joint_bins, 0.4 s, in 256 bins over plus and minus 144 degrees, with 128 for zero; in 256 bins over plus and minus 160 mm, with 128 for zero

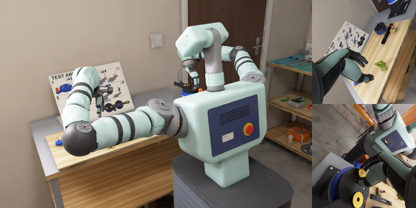R joints 103 60 -83 78 -100 141 4, 484 -216 158, 0 0 -100, -97 25 0, 27, tips 15 20 104, 18 57 105, 4 61 105. L joints 118 134 -84 135 137 -78 24, 341 360 229, 0 0 -100, -91 42 0, 32, tips 12 -17 105, 20 -62 106, 6 -62 105. Torso joints 191. Base. Camera -638 628 692, 80 -43 -41, -49 -87 -5

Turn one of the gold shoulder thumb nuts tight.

128 128 128 128 128 128 128 59 126 131 128 128 126 129 128 124 128 128 128 128 128 128 128 128 104 128 128 128 128 128 128 128 128 128 128 128 128 128
